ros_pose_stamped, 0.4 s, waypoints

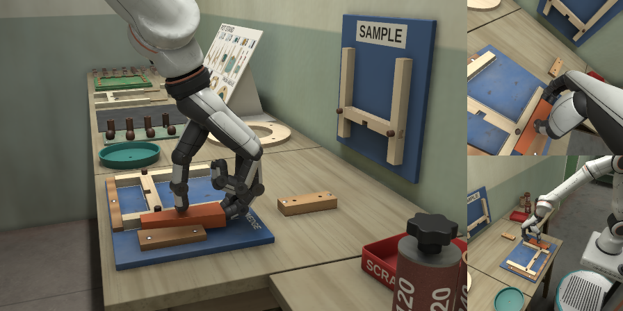R 521 179 42, -29 -1 -96, 96 4 -29, 53, tips 21 29 176, 33 103 178, 9 103 177, -14 57 94, -30 56 85. Base. Camera 392 -500 362, 24 91 -33, 97 -26 -2
pose: {position: {x: 0.5210, y: 0.1786, z: 0.0421}, orientation: {x: -0.685, y: -0.713, z: 0.104, w: 0.105}}
gripper: {position: 0.0530}
thumb: {thumb_x: 0.0215, thumb_y: 0.0289, thumb_z: 0.1764}
index: {index_x: 0.0334, index_y: 0.1035, index_z: 0.1777}
middle: {middle_x: 0.0089, middle_y: 0.1030, middle_z: 0.1772}
ring: {ring_x: -0.0142, ring_y: 0.0571, ring_z: 0.0937}
little: {little_x: -0.0303, little_y: 0.0557, little_z: 0.0849}
base: {forward: 0.0000, left: 0.0000, turn_left: 0.000}

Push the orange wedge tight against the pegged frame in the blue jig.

pose: {position: {x: 0.4983, y: 0.1749, z: 0.0315}, orientation: {x: -0.685, y: -0.707, z: 0.128, w: 0.121}}
gripper: {position: 0.0372}
thumb: {thumb_x: 0.0217, thumb_y: 0.0292, thumb_z: 0.1765}
index: {index_x: 0.0305, index_y: 0.0712, index_z: 0.1685}
middle: {middle_x: 0.0080, middle_y: 0.0757, middle_z: 0.1681}
ring: {ring_x: -0.0142, ring_y: 0.0571, ring_z: 0.0940}
little: {little_x: -0.0301, little_y: 0.0552, little_z: 0.0847}
base: {forward: 0.0002, left: 0.0001, turn_left: 0.000}
